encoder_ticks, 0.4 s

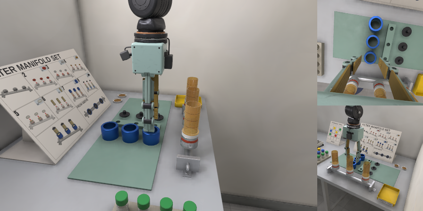R joints 21 40 114 0 25 -21, 678 -249 95, 0 0 -100, 1 -100 0, 72. Torso joints 147. Camera 581 267 389, 13 -90 -43, -99 -15 2
2287,2508,3351,2045,2335,1806,72,147

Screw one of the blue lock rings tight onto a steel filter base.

2286,2515,3352,2045,2326,1808,72,147
